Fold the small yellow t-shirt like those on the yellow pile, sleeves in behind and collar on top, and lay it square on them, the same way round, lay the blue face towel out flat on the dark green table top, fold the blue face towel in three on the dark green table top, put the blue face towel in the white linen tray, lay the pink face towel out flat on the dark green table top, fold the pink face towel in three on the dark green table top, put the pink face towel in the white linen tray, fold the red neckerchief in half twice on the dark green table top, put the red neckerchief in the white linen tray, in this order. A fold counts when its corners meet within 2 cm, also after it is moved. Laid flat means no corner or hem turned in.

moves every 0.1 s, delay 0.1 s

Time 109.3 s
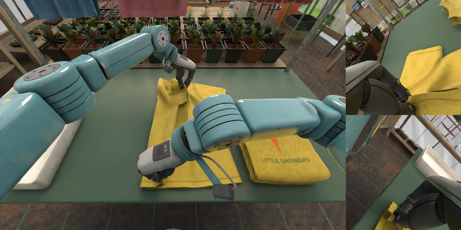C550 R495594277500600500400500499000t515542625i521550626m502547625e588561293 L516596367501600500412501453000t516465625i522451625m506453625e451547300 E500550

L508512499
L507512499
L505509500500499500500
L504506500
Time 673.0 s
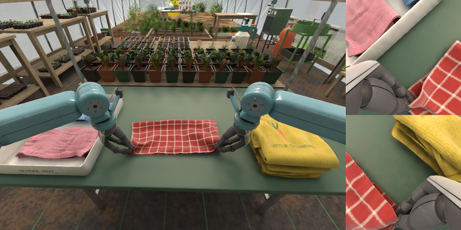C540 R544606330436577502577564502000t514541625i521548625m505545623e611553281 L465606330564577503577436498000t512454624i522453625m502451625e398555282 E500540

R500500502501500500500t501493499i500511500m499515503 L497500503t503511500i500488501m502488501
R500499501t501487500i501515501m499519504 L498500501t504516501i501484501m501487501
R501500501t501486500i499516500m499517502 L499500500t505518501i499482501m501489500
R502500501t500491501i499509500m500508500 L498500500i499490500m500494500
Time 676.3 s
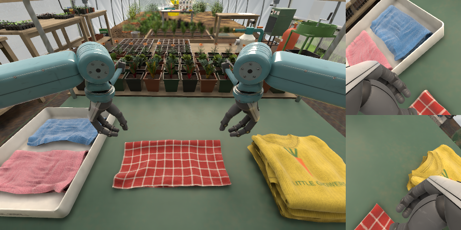C540 R547585330456590503590544503020t515529625i521564625m504565625e604537285 L461585330544590503590456499020t515471624i521436625m504436625e404537285 E500540

hold
hold
hold
hold
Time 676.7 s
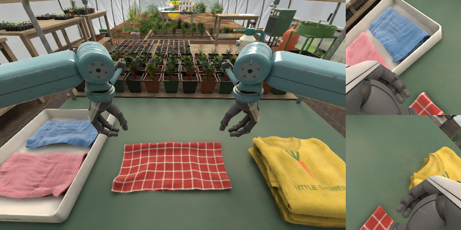C540 R547585331456590503590544503020t515529625i521564625m504565625e604537287 L461585331544590503590456499020t515471624i521436625m504436625e404537288 E500540

hold
hold
R499498499502493497500e500490499 L505499502502507503500e505490502
R499497499504486495500 L510498504504515505500e508485503
R499496498505483494500 L512497503505518507500
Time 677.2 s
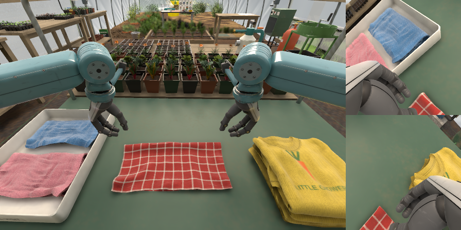C540 R547585330458591502590542507020t515529625i521564625m504565625e604536287 L462585331543590502590457495020t515471624i521436625m504436625e405536288 E500540

R500497497505482493500e501491498 L512498503505517507500
R499497497505482493500 L512498504505517507500
R499497497505483494500 L513498503505518506500
R499498497505483494500 L514498503505518506500
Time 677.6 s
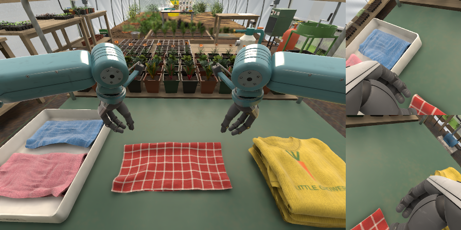C540 R547584329467594499589532533020t515529625i521564625m504565625e604532286 L466584332534594499589468469020t515471624i521436625m504436625e409532290 E500540

R499498497505483494500 L514499503506518506500
R499498497505483493500 L514499502506517506500
R499498496504483493500 L514499502505517507500
R499499496504483494500 L515499502504518507500
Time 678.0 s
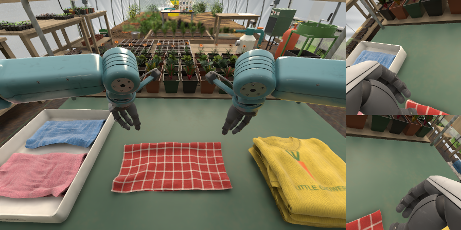C540 R547583328476597499580520557020t515529625i521564625m504565625e605531285 L472584334525597499580479444020t515471624i521436625m504436625e413531292 E500540

R499500496504482495500 L515500502504518506500e508493502
R499500496503482495500 L516500502503518504500
R499500496502482496500 L516500502502518504500
R498500496502481496500 L516501502502519504500
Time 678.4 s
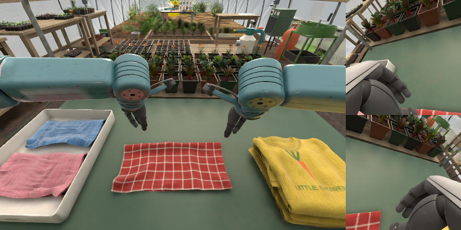C540 R547583326485599499563510577020t515529625i521564625m504565625e608530283 L478583335515599499563490423020t515471624i521436625m504436625e417529293 E500540

R498501496501481496500e509497493 L517501502502519504500
R498501495501481496500e509500493 L517500501502519503500
R498500495502481497500e509505493 L518500501502519503500e505504502
R498500495502481497500 L518501501502519504500
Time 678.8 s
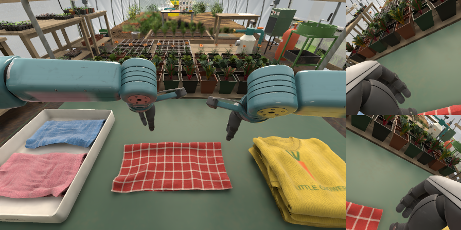C540 R546583324491600498540505592020t515529625i521564625m504565625e611530281 L485584335509600498540495408020t515471624i521436625m504436625e420529294 E500540

R498500495501481496500 L519502501501519504500
R498501494501482496500 L519501501501518504500
R498501493502482496500 L519501501502518503500
R498502493501481498500 L520501500502519502500
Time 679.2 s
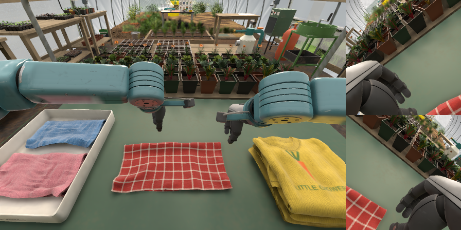C540 R546583322498600499513501599020t515529625i521564625m504565625e615532278 L493584336502600499513499401020t515471624i521436625m504436625e423530295 E500540

R498502493500480499500 L521502500501520501500
R499503492500481500500 L522503500500519500500
R499504491500481500500 L522503500500519500500e506502502
R499504490500481500500e512502486 L523503500500519500500e507501502
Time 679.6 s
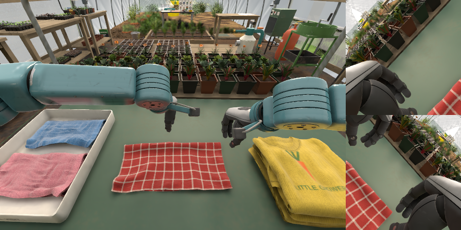C540 R545584319500600500484500599020t515529625i521564625m504565625e620534273 L502585336500600500484500401020t515471624i521436625m504436625e426532296 E500540

R499505490500481500500 L523504500500519500500
R499506490500481500500 L523504500500519499500
R499507490500480501500 L523505500500520499500
R500507490500480501500 L523506500500520500500
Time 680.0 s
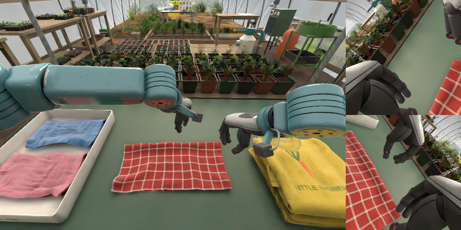C540 R545586315501600500457500590020t515529625i521564625m504565625e624535268 L512587336500600500457500410020t515471624i521436625m504436625e429533297 E500540

R500507490500481500500 L523506500500519500500
R499507490499481500500 L522506500500519500500
R498507491499481500500 L520506500500519500500
R498507491500481500500 L519506500500519500500
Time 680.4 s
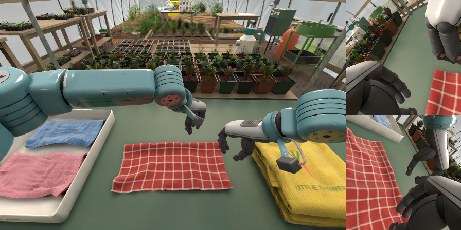C540 R544589310500600500432500574020t515529625i521564625m504565625e628538263 L522589336500600500432500426020t515471624i521436625m504436625e435537298 E500540

R499508491500480500500 L519507499500520499500e513508501
R499508491500480500500 L518508499500520499500
R498509491500480500500 L518508498500519500500
R498509492500481500500 L517509498500519500500
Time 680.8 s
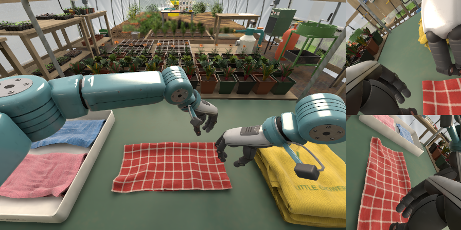C540 R544593306500600500414500551020t515529625i521564625m504565625e629540262 L530592336500600500414500449020t515471624i521436625m504436625e441541299 E500540

R498509492500481500500e499501503 L517510498501520500500
R497510492500480500500 L516510497501520500500
R497510492500480500500 L516510497500520500500e524509497
R498510492500480500500 L516511497500519500500
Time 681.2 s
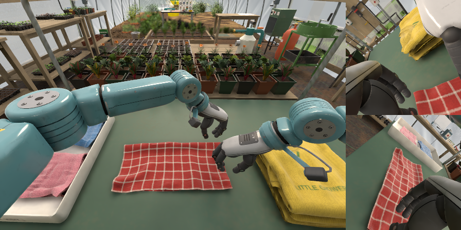C540 R543596303500600500403500525020t515529625i521564625m504565625e628541263 L537596334500600500403500475020t515471624i521436625m504436625e449547298 E500540

R498510493500482500500 L514511497501518500500
R499507496500489500500 L508507498500512500500
R499502499 L503502500
hold
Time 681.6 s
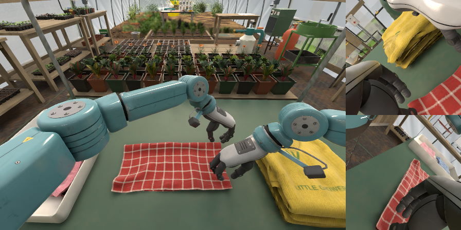C540 R542600300500600500400500501020t515529625i521564625m504565625e626543265 L543600333500600500400500500020t515471624i521436625m504436625e459551297 E500540

hold
R500503500 L499503500
R500506499 L499506500
R500509499500500501500 L498509500501500499500
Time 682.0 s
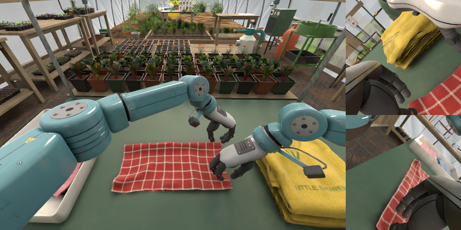C540 R542601300500600500400500500020t515529625i521564625m504565625e626543266 L543601333500600500400500500020t515471624i521436625m504436625e460551297 E500540

R500510499500500502500 L498510499
R501511499 L498511499
R501510499500500501500 L499510499
R500508500 L499508500
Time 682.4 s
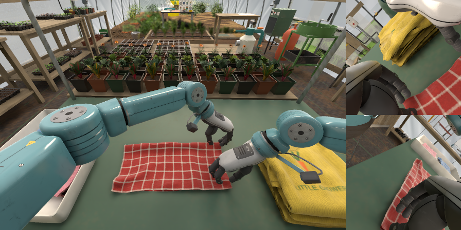C540 R542605299498600500400498500020t515529625i521564625m504565625e626545265 L542605333501600500400501500020t515471624i521436625m504436625e458554296 E500540

R500505500500500501500 L499506500500499499500
R500502500
R500501500 L500501500500500500500
L500500500
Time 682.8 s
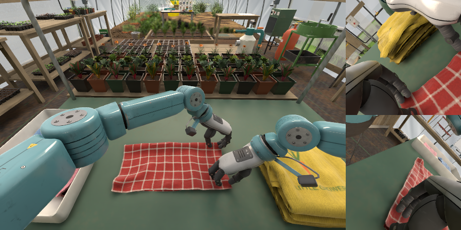C540 R542607299497600500400497500020t515529625i521564625m504565625e627547265 L542607333502600500400502499020t515471624i521436625m504436625e457555296 E500540

hold
hold
R500502500 L500502500
R500504500 L500504500
R499505500 L500506500
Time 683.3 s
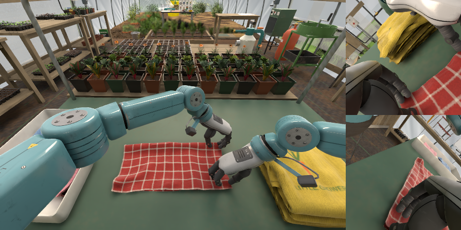C540 R542608299497600500400497500020t515529625i521564625m504565625e626547265 L542608333502600500400502500020t515471624i521436625m504436625e458555296 E500540

R499504500 L500506500
R500504500 L500504500
R500503500 L500503500
R500502500 L500503500
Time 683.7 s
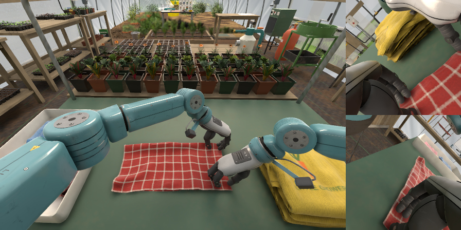C540 R541610299497600500400497500020t515529625i521564625m504565625e626548265 L542610333502600500400502500020t515471624i521436625m504436625e458557296 E500540

R500502500 L500503500
R500503500 L500504500
Lm500499500
hold
L500503500
Lt500499501
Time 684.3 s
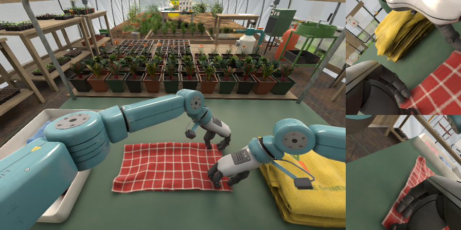C540 R541610300497600500400497500020t515529624i521564625m504565625e626548265 L542610333502600501400502500020t515471624i521436625m504436625e458557296 E500540

R500502500t501501500 Li500499501
hold
Lt500499500
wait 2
Rt500505500i500496500m500495500 L499504500t500493500i500506500m500505501
R499502500 L498504500m500505500
R498502500t500505500i500496500m500495500 L497504500t500493500i500507500m500505500
R497502500t500505500i500496500m500495500 L496504500t500492499i500507499m500506499
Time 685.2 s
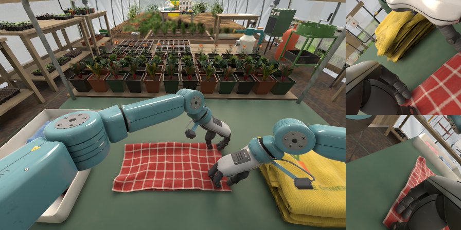C540 R541610300497600500400497500014t515532624i521561625m504561625e626548266 L542610333502600501400502500013t515467625i521440626m504439626e458557296 E500540

R497502500t500505500i500496500m500495500 L497503500t500493499i500508499m500505500
R497502500t500505500i500495500m500495500 L497504500t500493499i500508499m500505500
R497502500t500505500i500495500m500494500 L496504500t501494500i500507499m500505500
R497502500t500506500i500495500m500494500 L496504500t501493500i500502499m500505500
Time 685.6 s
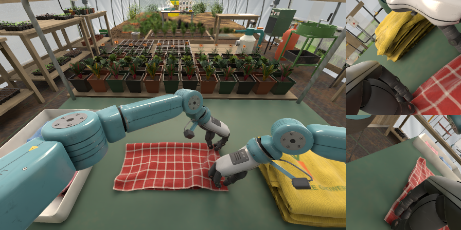C540 R540610300497600500400497500005t515536625i521557625m504556626e625548266 L541610333502600501400502500002t514461625i521445626m504444626e457557296 E500540

R497502500t500505500i500495500m500494500 L496504501m500506500
R497503500t500501499i500494499m500493499 L496504501t501498499m500505500
R498503500i500494499 L496504500t502491497i499511497m500504499
Rt501511497m500496498 Lt503477492i498520494m501507496
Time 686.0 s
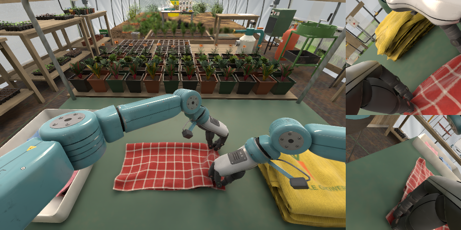C540 R539610300497600500400497500000t515537626i521551626m504551627e625548267 L540610333502600501400502500000t514459626i522443627m504450626e456557297 E500540

R500502500t503524492i499491496m501493496 Lt504466485i497526489m501509494
Rt504535485i498484491m501490493 Lt505464483i496527487m501510494
Rt504536483i497482490m502487493 L499503500t505463482i494527487m501510495
R500503500 Li496528487
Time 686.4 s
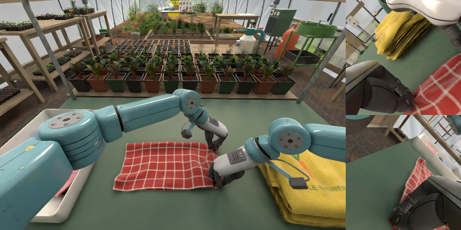C540 R539610300497600500400497500000t515542624i522549625m503549626e625548267 L539610333502600500400502500000t514456625i522445627m504453624e455557297 E500540

hold
Ri497480490
Li496529486
hold
Ri497478489
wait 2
R500499500499500499500 L499501501500500501500
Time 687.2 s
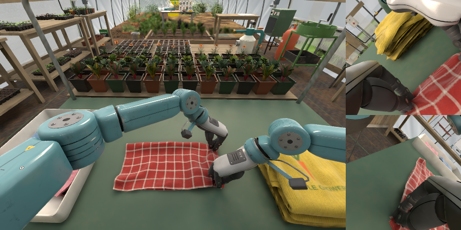C540 R539610300497600500400497500000t514547623i522551626m502548625e625548267 L539610333502600500400502500000t513455625i522445627m503455624e455557297 E500540

R500496500499499498500 L499498501
R498492500500499498500 L498493501500500502500
R497489500500500498500 L497489500
R496488500 L496487500
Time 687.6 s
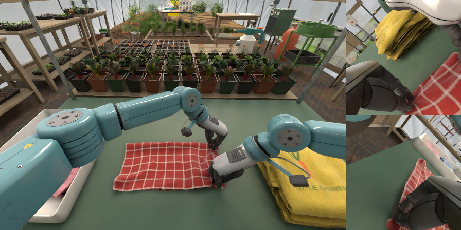C540 R538608299499600500400499499000t514547623i522550626m502548626e624547268 L539608333500600500400500500000t513455625i522444627m503455624e455556297 E500540

R495488500 L495488500
R494489500 L495490500
R495490500 L495491500
R496493500 L496492500
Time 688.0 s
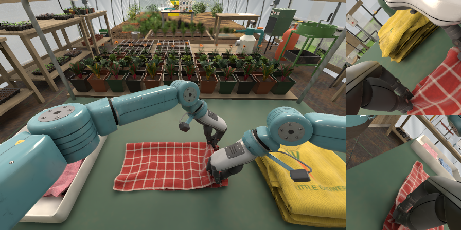C540 R536603299500600500400500500000t514547623i522550626m502548626e623545270 L537603333500600500400500500000t513455625i522444627m503455624e453553297 E500540

R497495500 L498494500
hold
hold
hold
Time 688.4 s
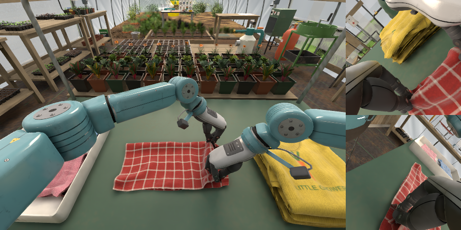C540 R535601299500600500400500500000t514547623i522550626m502548626e622544270 L536601333500600500400500500000t513455625i522444627m503455624e451552298 E500540

R501503500 L501503500
R503506501 L502506500
R504509501 L504509500
R504510501 L505511500
R504510502 L505511500
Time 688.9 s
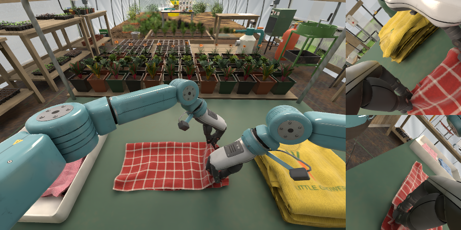C540 R536603300500600500400500500000t514547623i522550626m502548626e623545270 L537603333500600500400500500000t513455625i522444627m503455624e452554297 E500540

R504510502 L504510500
R504508501 L503507500499501500500
R503505501 L502505500
R501503500 L502503500500500500500
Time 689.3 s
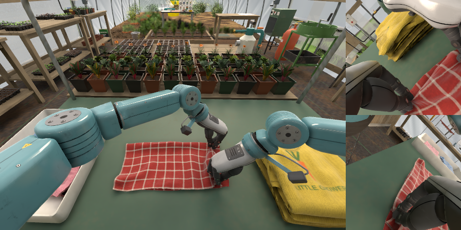C540 R538607300500600500400500500000t514547623i522550626m502548626e623547269 L538607333500600500400500500000t513455625i522444627m503455624e455556297 E500540

R500501500 L501501500
hold
hold
Ri497479489
